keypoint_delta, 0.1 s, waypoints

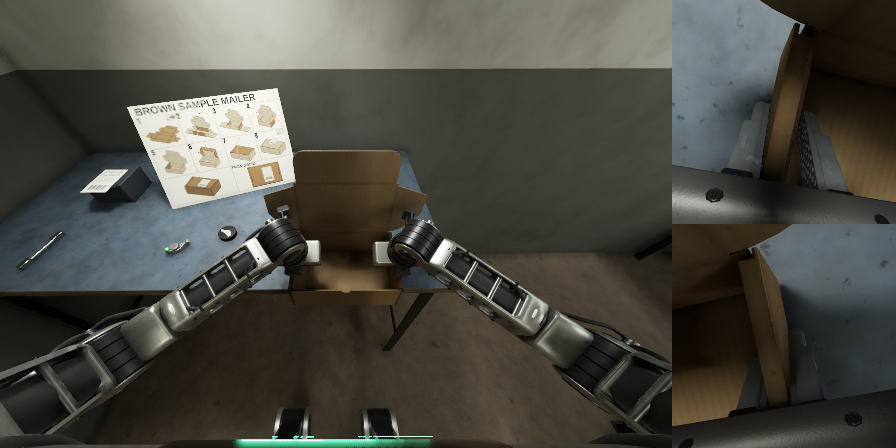R 135 494 307, -1 92 39, 100 0 1, 9. L -88 491 307, 1 92 39, 100 -1 1, 24. Base. Head 0 49. Camera 518, 0 75 66, 100 0 0

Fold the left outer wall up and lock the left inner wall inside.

R500501500510501499492501499 L497501501491502500502501499 B500500500 E501500
